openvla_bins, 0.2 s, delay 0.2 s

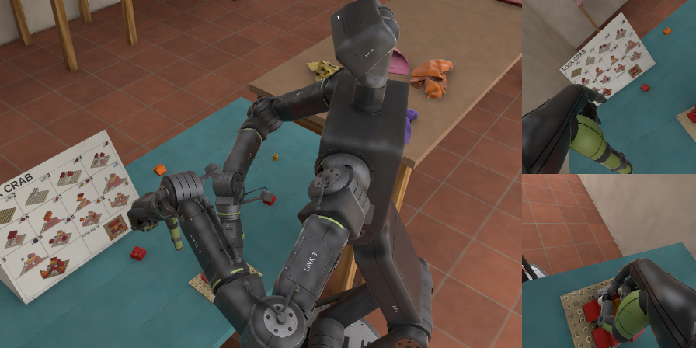R -63 241 1399, 5 73 68, -1 68 -73, 4, tips 18 33 106, 18 59 108, 7 45 63, -10 43 56, -22 42 51. L -218 124 1114, -3 76 65, 76 44 -47, 72, tips 15 12 123, 15 -105 124, 6 -44 74, -10 -40 66, -22 -40 59. Base. Camera 1164, 4 -76 -65

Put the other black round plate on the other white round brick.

128 130 129 128 128 128 0 128 128 128 128 128 128 128 128 128 128 128 128 128 128 128 128 128 128 128 128 128 189 128 128 128 128 128 128 128 128 128 128 128 128 128 128 128 128 128 128
